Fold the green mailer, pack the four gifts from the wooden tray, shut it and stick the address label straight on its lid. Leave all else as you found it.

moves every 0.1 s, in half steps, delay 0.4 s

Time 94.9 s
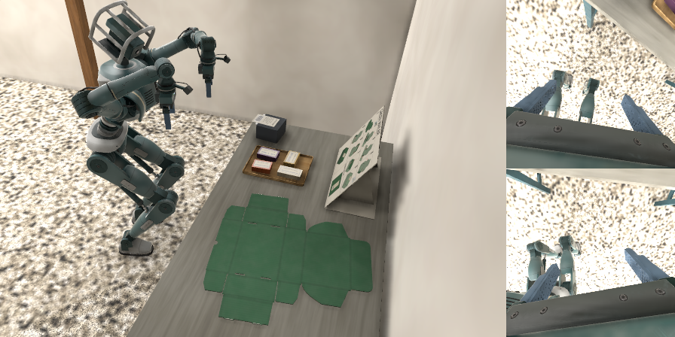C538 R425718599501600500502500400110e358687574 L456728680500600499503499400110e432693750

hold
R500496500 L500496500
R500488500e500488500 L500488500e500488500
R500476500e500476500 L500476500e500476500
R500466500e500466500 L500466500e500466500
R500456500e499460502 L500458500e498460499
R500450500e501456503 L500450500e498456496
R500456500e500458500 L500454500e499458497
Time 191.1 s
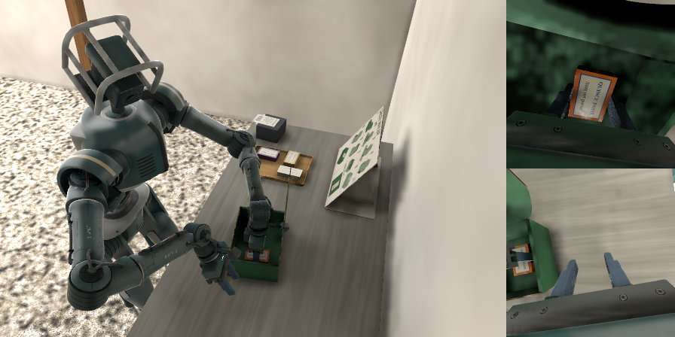C538 R491756434544589492483499401046e416690386 L509780481500600500485500401055e494715555

hold
hold
hold
L495452501
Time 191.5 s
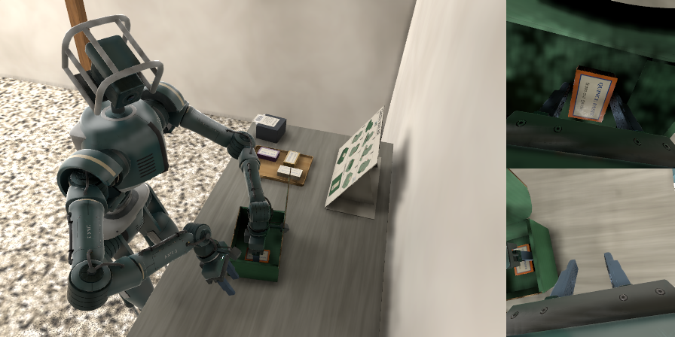C538 R491756434544589492483499401046e416690386 L509781481500600500485500401073e494715555

L491406504
L492392514500502500500
L493400528500504500503e522452534
L499428560502504501500
L505458591502504501500
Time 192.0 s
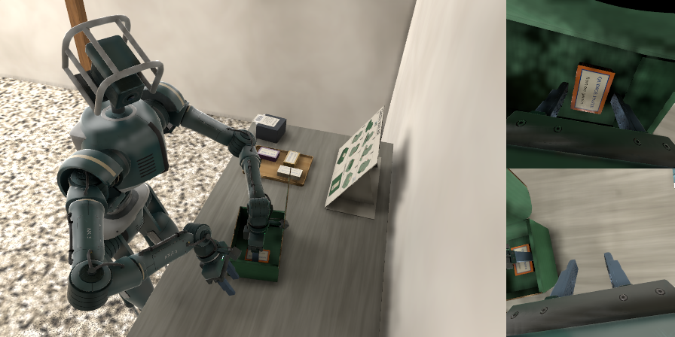C538 R491756434544589492483500401046e416690386 L508774481500600499485499401073e495714555

L510486606500504500500
L512502609500506500500
L511510611501506503500
L512510609502504501500e480490602
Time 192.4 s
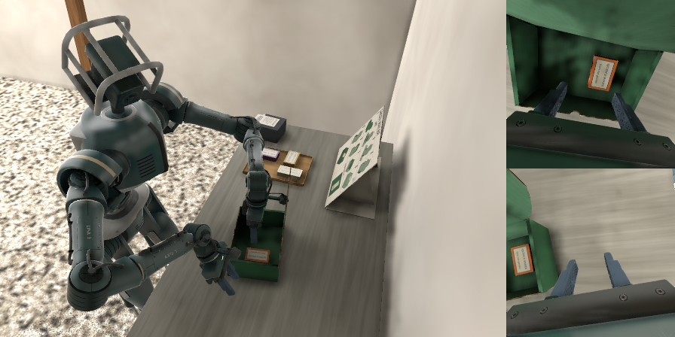C538 R491756434544589492483500401046e416690386 L507755491501600500483500401076e499704564

L513510612502504501500
L514510610502506501500
L512510609
L513508608500504500500
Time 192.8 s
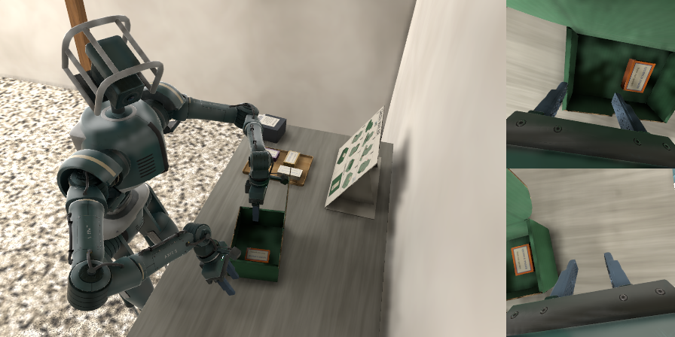C538 R491756434544589492483500401046e416690386 L510755515500600499479499402076e498704587

L514508610500506500500
L512508609
L512508609502504501500
L513510608502506501500
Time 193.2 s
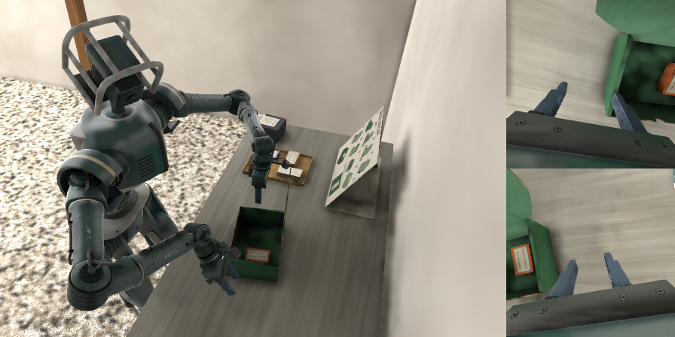C538 R491756434544589492483500401046e416690386 L513758539500600500476500403076e490702609

L513508608501506498500
L512508609501504498500
L514508610500504500500
L514510610500504500500
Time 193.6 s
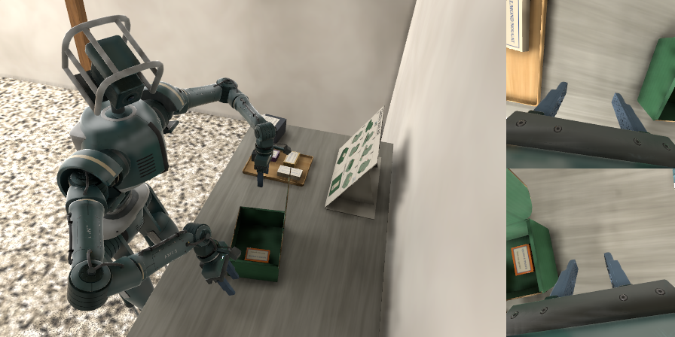C538 R491756434544589492483500401046e416690386 L516759564500600500472500404076e477698626

L513508608502504501500
L512508609502504501500
L512508609501506498500
L514508610
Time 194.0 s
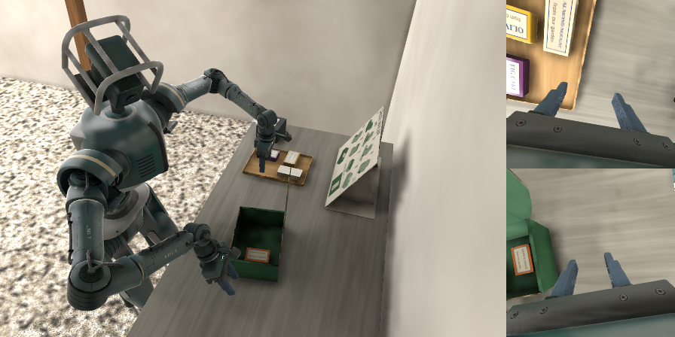C538 R491756434544589492483500401046e416690386 L519761588500600499468499405076e465693637

L514508610
L513508600
L507506562
L501500522
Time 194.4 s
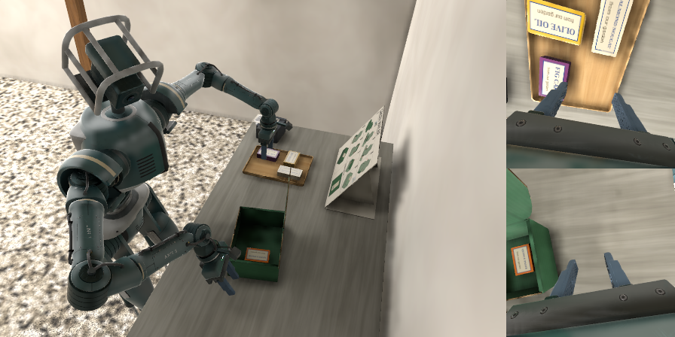C538 R491756434544589492483500401046e416690386 L521763612500600499465499406076e456689642

hold
hold
hold
hold
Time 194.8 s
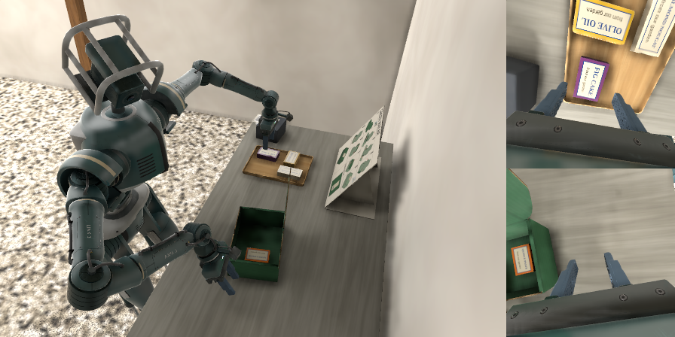C538 R491756435544589492483499401046e416690386 L524765629500600499465499407076e452688643

hold
L501500498
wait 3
L500534500500502500500
L501564498
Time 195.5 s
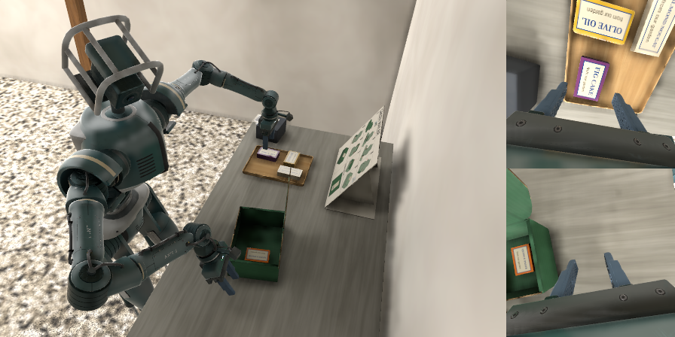C538 R491756434544589492483499401046e416690386 L524765629500600499465500407076e452688643

L501564498
L500548500500500500496
L498526499
L498510496
L499510497
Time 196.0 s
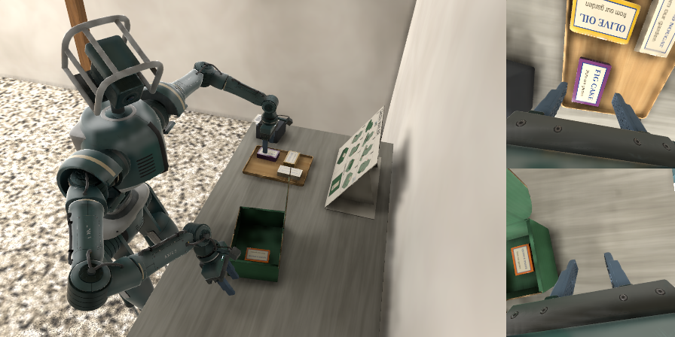C538 R491756434544589492483500401046e416690386 L524772629500600499464499407076e454690643

L500514500
L500510500
L500504500
hold
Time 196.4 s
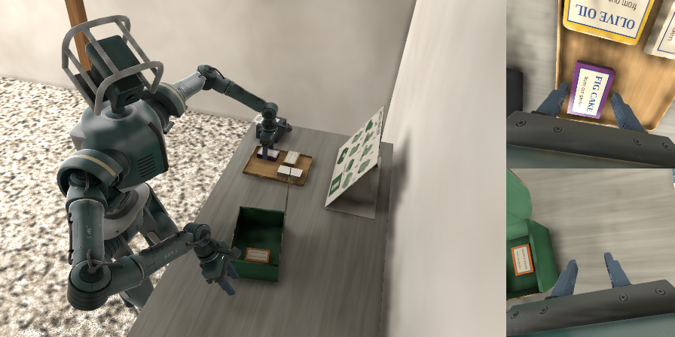C538 R491756434544589492483500401046e416690386 L524779628500600499464499407072e456692642

L500500500500500500460
L500500500500500500460
L500500500500500500460
L500500500500500500460
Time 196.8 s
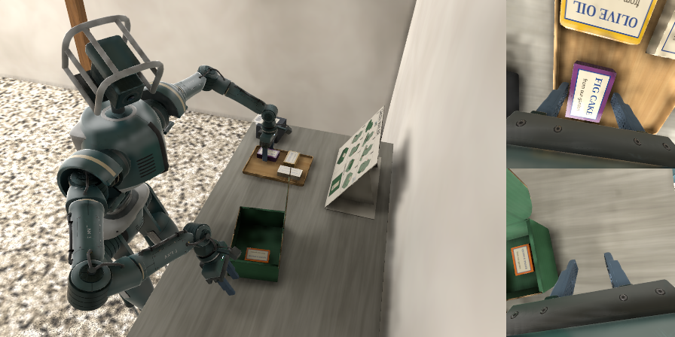C538 R491756434544589492483499401046e416690386 L524781628500600499464499407072e457693641

L500500500500500500490
L500500500500500500490
L500500500500500500490
hold
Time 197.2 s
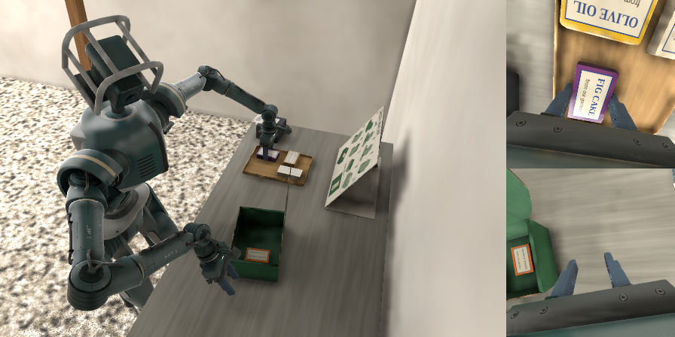C538 R491756434544589492483499401046e416690386 L524781628500600499464499407058e457693641

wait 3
L501454498
L500412493
L497408466500498500500
L492430435500496500500
L492456412500496500500
L492478400499496502500e523504493
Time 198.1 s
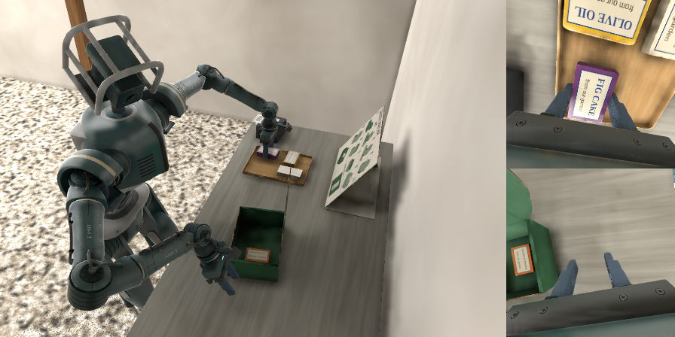C538 R491756435544589492483499401046e416690386 L524774628500600499464500407057e456692642

L490492394499494502500e531510486
L490492394500494500500e536514482
L489494396500496500500e541516478
L489492396497496501500e547516472
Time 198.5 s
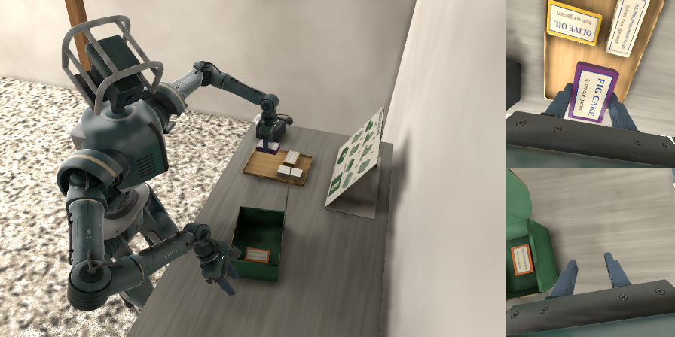C538 R491756434544589492483499401046e416690386 L522761613500600500466500406057e454688643

L490494394497496501500
L489494396500494500500
L489492396500494500500
L490492394
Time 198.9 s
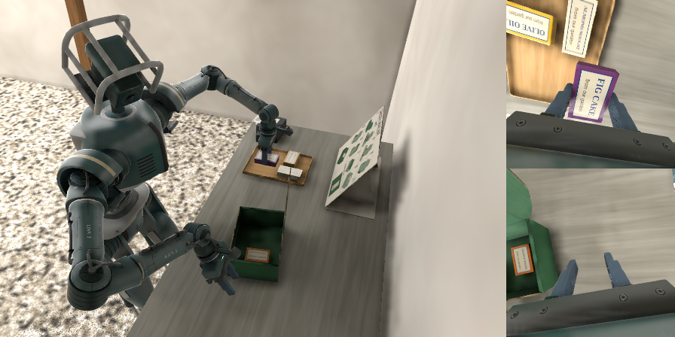C538 R491756434544589492483499401046e416690386 L520759590500600500470500405057e462691639

L490492394497496501500
L491492397497494501500e556512436
L491494397500494500500
L489492396500496500500
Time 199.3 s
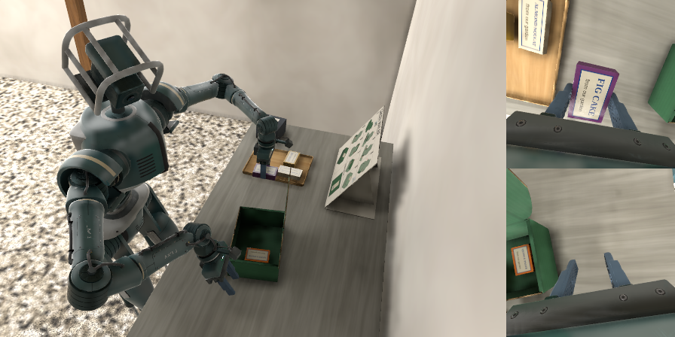C538 R491756434544589492483499401046e416690386 L517758567500600500474500403057e473696630

L487492395500496500500
L490492394498496499500
L490494394498496499500
L489492396500494500500
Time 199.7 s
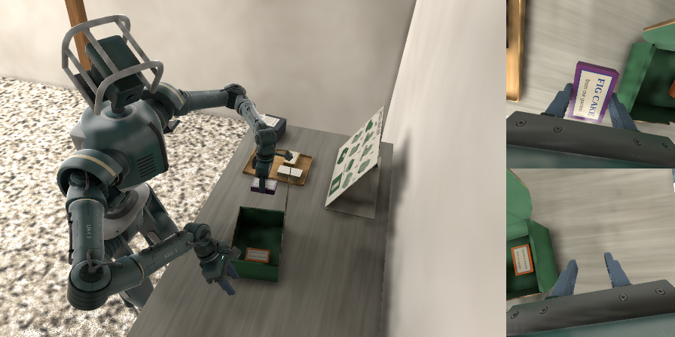C538 R491756434544589492483499401046e416690386 L515756544500600500478500403057e486700616

L489492396500494500500e526498404
L490492394
L490492394498496499500
L489494396
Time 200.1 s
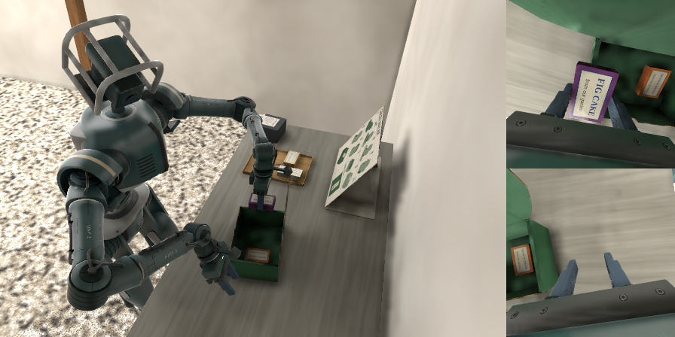C538 R491756434544589492483499401046e416690386 L513755520500600500481500402057e495703597

L489492396498498499500
L491492404
L495494441
hold
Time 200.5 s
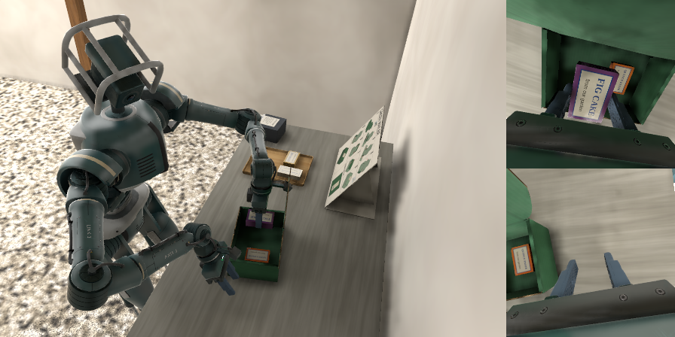C538 R491756434544589492483499401046e416690386 L510753497500600500485500401057e500703575

hold
hold
hold
hold
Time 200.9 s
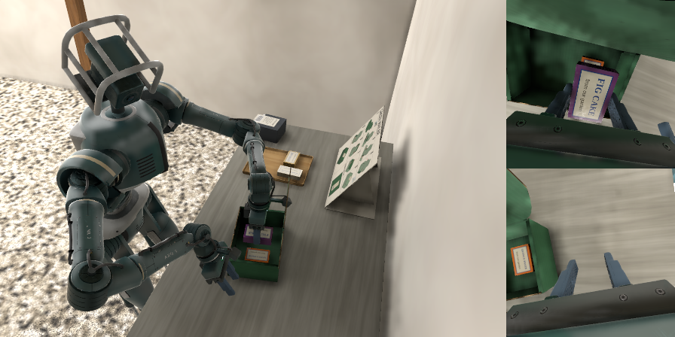C538 R491756434544589492483500401046e416690386 L509752481501600500485500401057e499702556

L500538500e498512496
L500576500e493528496
L500590500
L500580500500500500500
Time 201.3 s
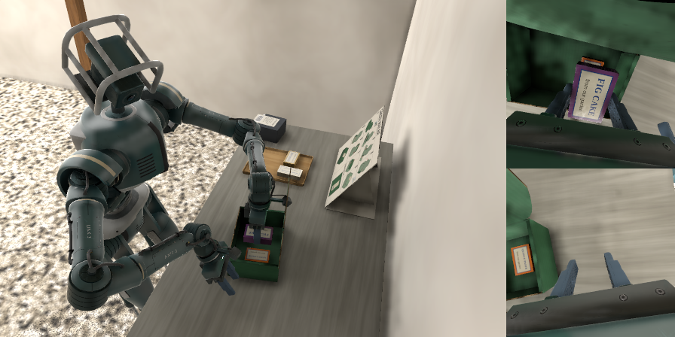C538 R491756434544589492483500401046e416690386 L509752481501600500485500401057e499702556

L497560501
L500534500
L500516500
L500504500500500500518
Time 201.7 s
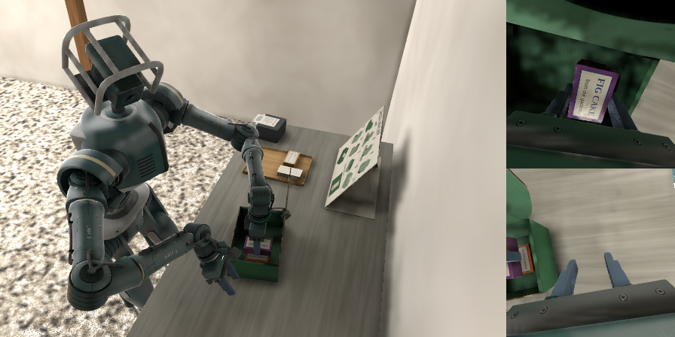C538 R491756434544589492483500401046e416690386 L509768481500600500485500401057e497708556

hold
hold
hold
hold
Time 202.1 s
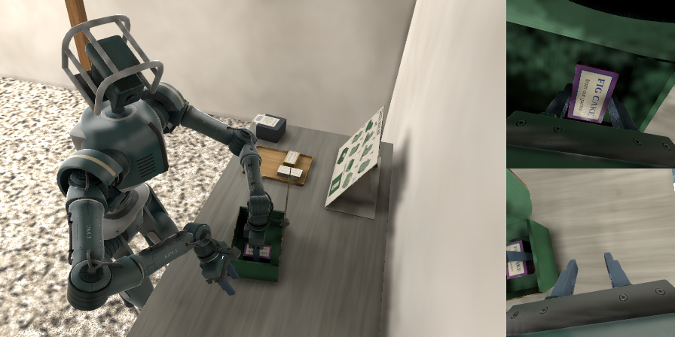C538 R491756434544589492483499401046e416690386 L509774481501600500485500401057e495712555

hold
L495456501
L490414506500498500500
L490402524501488498500e520454528
L495420548502478497494
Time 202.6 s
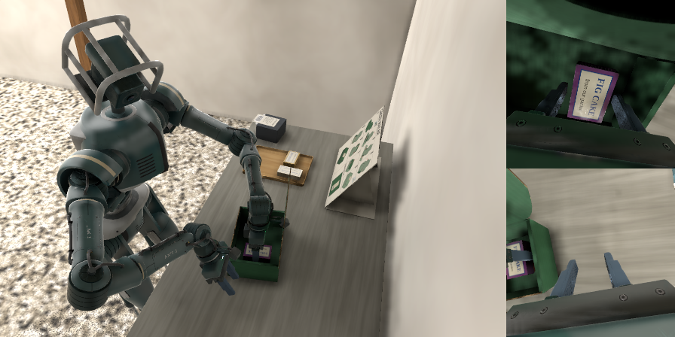C538 R491756434544589492483499401046e416690386 L509774481500600500485500401075e495712555

L505444575503472495500
L511472592505470496500
L515488601504470498500
L515496604504470498500
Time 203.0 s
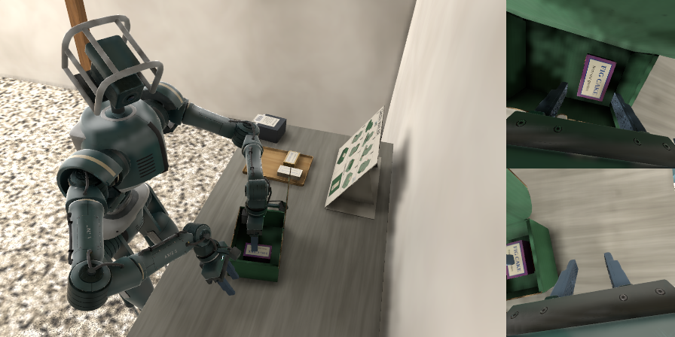C538 R491756434544589492483500401046e416690386 L507758485502600500491500400075e498706558

L515500604505470496500e489492593
L517500605505470496500
L518498603505470496500
L518500603503470495500
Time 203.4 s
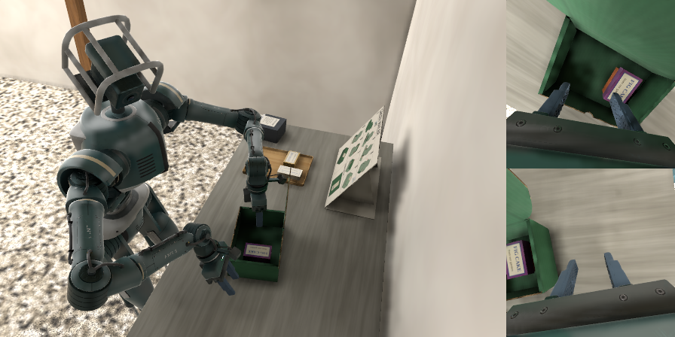C538 R491756434544589492483500401046e416690386 L510752505505600503513502401069e500703576

L521502603504470493500
L525504600506470494500
L529508596505470496500
L535510597503470495500e462484564
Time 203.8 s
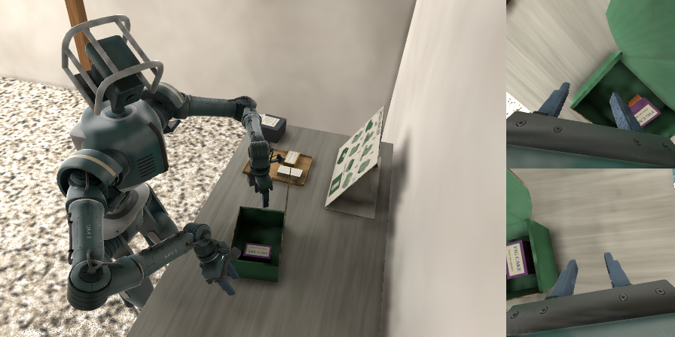C538 R491756434544589492483500401046e416690386 L513752528508599507536504407069e496702596

L538514597503472495500
L539516595503470495500
L540516591505470496500
L540516593506470494500
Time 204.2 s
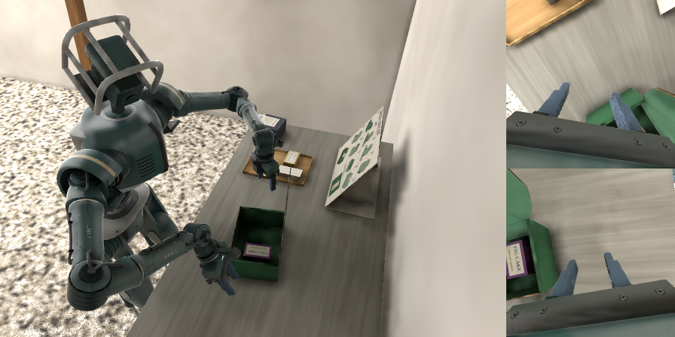C538 R491756434544589492483500401046e416690386 L519753550510599512557504418069e488701613

L542516594504470493500
L542516594503472495500
L542516594503472495500
L542516594504470493500e487490513
